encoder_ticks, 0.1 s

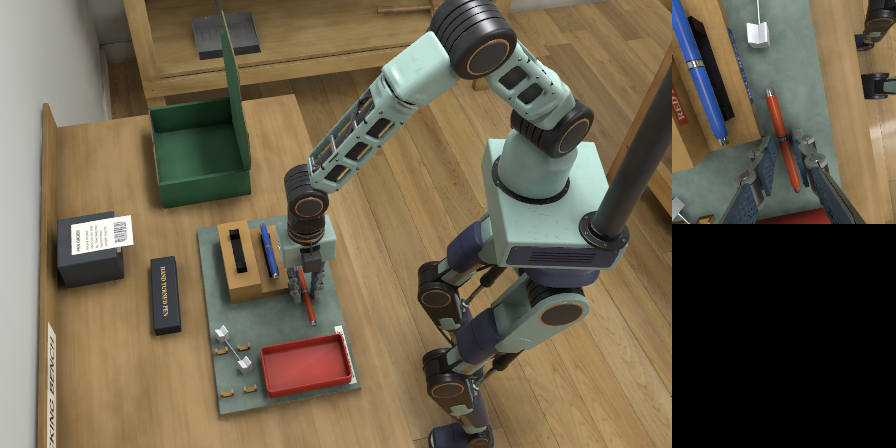R joints -36 38 -15 109 16 35 85, 458 187 37, 0 0 -100, -96 -27 0, 23. Torso joints 388. Base. Camera 427 920 1118, -2 -64 -77, -100 -1 3
1637,2481,1872,3291,2235,2443,3013,23,388,0,0,2048

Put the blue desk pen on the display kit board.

1637,2481,1872,3291,2235,2443,3013,23,388,0,0,2048
